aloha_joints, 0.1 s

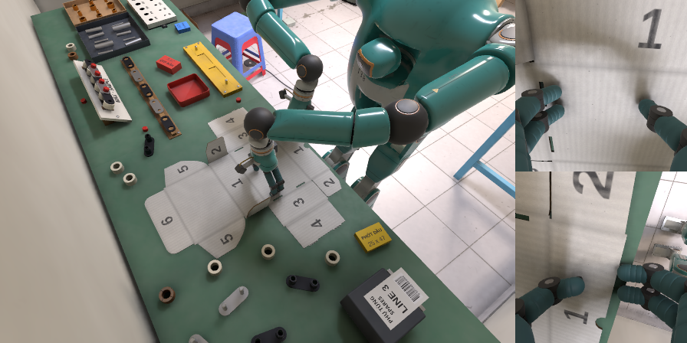R joints 85 48 -85 122 -115 75 84, 379 -72 4, 20 6 -98, -96 -21 -21, 30, tips 0 -24 130, 12 23 130, -12 23 130. L joints 92 21 -78 50 -89 85 -43, 555 29 20, -8 2 -100, -1 -100 -2, 81, tips 0 49 145, 12 -49 147, -12 -48 147. Torso joints 476. Base. Camera 842 424 751, -32 -48 -82, -83 56 -1
[1.606, 0.361, -1.361, 0.872, -1.554, 1.486, -0.749, 0.64, 0.000, 0.049, 0.145, 0.012, -0.049, 0.147, -0.012, -0.048, 0.147, 1.479, 0.829, -1.487, 2.131, -2.012, 1.310, 1.471, 0.24, 0.000, -0.024, 0.130, 0.012, 0.023, 0.130, -0.012, 0.023, 0.130, 0.476, 0.000, 0.000, 0.000]

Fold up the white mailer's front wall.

[1.584, 0.359, -1.354, 0.853, -1.542, 1.468, -0.776, 0.61, 0.000, 0.050, 0.145, 0.012, -0.043, 0.149, -0.012, -0.048, 0.147, 1.485, 0.830, -1.483, 2.110, -2.010, 1.308, 1.455, 0.25, 0.000, -0.025, 0.129, 0.012, 0.024, 0.132, -0.012, 0.023, 0.130, 0.475, 0.000, 0.000, 0.000]
